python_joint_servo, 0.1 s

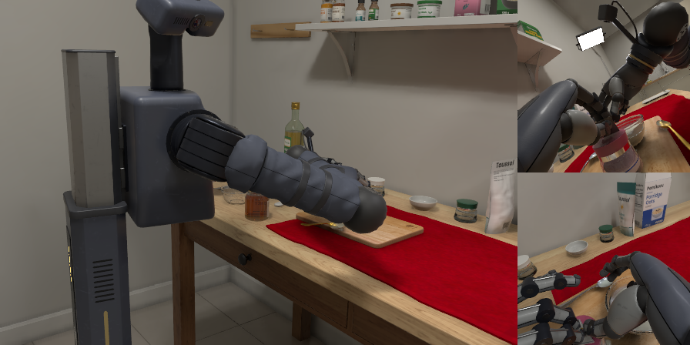R joints 65 16 -81 109 7 -91 134, 575 54 855, 51 50 -70, 78 -61 14, 70, tips 17 5 124, 24 89 125, 6 90 125, -10 40 66, -21 39 60. L joints 36 48 -45 91 -24 49 92, 529 109 860, 12 -85 -51, -21 48 -85, 0, tips 15 -46 123, 20 -60 126, 5 -60 125, -13 -110 121, -30 -107 101. Torso joints 556. Base. Camera -241 -1083 1230, 42 88 -23, 91 -43 2
right.servo_j([1.143, 0.278, -1.413, 1.894, 0.114, -1.592, 2.331])
right.gripper.move(0.070)
right.move_thumb(0.017, 0.005, 0.124)
right.move_index(0.024, 0.089, 0.125)
right.move_middle(0.006, 0.090, 0.125)
right.move_ring(-0.010, 0.040, 0.066)
right.move_little(-0.021, 0.039, 0.060)
left.servo_j([0.633, 0.842, -0.782, 1.582, -0.427, 0.852, 1.600])
left.gripper.move(0.000)
left.move_thumb(0.015, -0.046, 0.123)
left.move_index(0.020, -0.060, 0.126)
left.move_middle(0.005, -0.060, 0.125)
left.move_ring(-0.013, -0.110, 0.121)
left.move_little(-0.030, -0.107, 0.101)
torso.move(0.556)
base.move(0.000, 0.000, 0.000)

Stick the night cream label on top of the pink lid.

right.servo_j([1.142, 0.273, -1.419, 1.888, 0.108, -1.593, 2.330])
right.gripper.move(0.073)
right.move_thumb(0.012, 0.001, 0.124)
right.move_little(-0.022, 0.039, 0.060)
left.servo_j([0.634, 0.841, -0.782, 1.581, -0.427, 0.853, 1.600])
left.gripper.move(0.003)
left.move_thumb(0.014, -0.038, 0.123)
left.move_index(0.020, -0.059, 0.125)
left.move_ring(-0.012, -0.109, 0.121)
left.move_little(-0.030, -0.108, 0.100)
